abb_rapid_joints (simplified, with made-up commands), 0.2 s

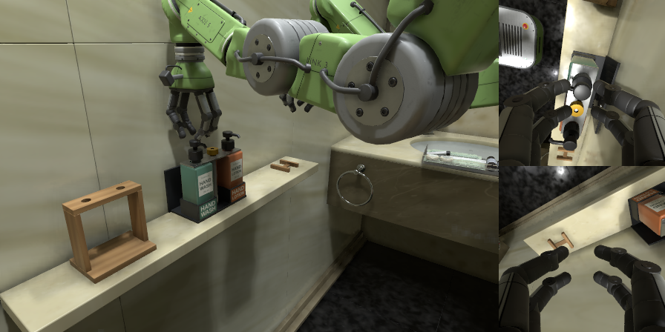R joints 7 -24 87 69 60 -147 -12, 512 -248 235, 32 -4 -95, 40 91 10, 29, tips 18 -23 147, 18 23 147, -18 22 147, -18 -22 146. L joints -16 25 61 27 61 -148 -93, 600 46 205, 1 0 -100, 98 17 1, 26, tips 18 20 147, 18 -21 147, -18 -20 147, -18 20 146. Torso joints 771. Base. Camera 67 532 386, 58 -74 -35, -79 -61 -1
T_ROB_R: MoveAbsJ [6.5,-23.6,86.5,68.6,59.6,-147.4,-12.3], v10, fine, tool0;
T_ROB_R: g_MoveTo 29.4;
T_ROB_R: Set_thumb [18.3,-22.7,146.8];
T_ROB_R: Set_index [18.4,22.7,146.8];
T_ROB_R: Set_middle [-18.4,22.3,146.7];
T_ROB_R: Set_ring [-18.4,-22.2,146.3];
T_ROB_L: MoveAbsJ [-16.2,25.4,60.6,27.4,60.6,-148.5,-93.2], v10, fine, tool0;
T_ROB_L: g_MoveTo 25.8;
T_ROB_L: Set_thumb [18.3,20.4,146.6];
T_ROB_L: Set_index [18.4,-21.4,146.7];
T_ROB_L: Set_middle [-18.4,-19.9,146.7];
T_ROB_L: Set_ring [-18.4,19.7,146.3];
Set_torso [771.1];
Set_base [0.0,0.0,0.0];

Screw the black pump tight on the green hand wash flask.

T_ROB_R: MoveAbsJ [6.5,-23.5,86.7,68.4,59.6,-147.5,-12.2], v10, fine, tool0;
T_ROB_R: Set_thumb [18.0,-22.7,146.6];
T_ROB_R: Set_index [18.4,22.6,146.8];
T_ROB_R: Set_middle [-18.4,21.5,146.0];
T_ROB_R: Set_ring [-18.4,-22.3,146.2];
T_ROB_L: MoveAbsJ [-16.3,25.1,64.9,21.1,56.3,-143.5,-71.0], v150, fine, tool0;
T_ROB_L: g_MoveTo 22.2;
T_ROB_L: Set_thumb [18.5,19.3,146.5];
T_ROB_L: Set_index [18.4,-19.8,146.8];
T_ROB_L: Set_middle [-18.4,-19.6,146.4];
T_ROB_L: Set_ring [-18.4,19.5,146.2];
Set_torso [770.2];
